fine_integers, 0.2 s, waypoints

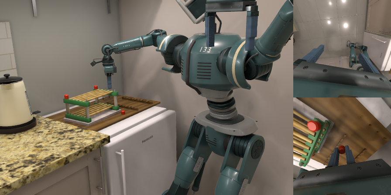R 185 -647 129, 0 -1 -100, -39 -92 1, 20. L 389 412 453, 0 0 -100, 0 -100 0, 110. Base. Camera 960 920 535, -53 -81 -27, -83 56 -4
18453,-64739,12898,30731,-6157,36,2034,38877,41206,45348,-31412,-7,5,11000,0,0,0

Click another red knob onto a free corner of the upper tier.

19784,-60110,14902,30813,-6184,27,1012,38851,41206,45387,-31419,-5,-2,11000,-4,5,0
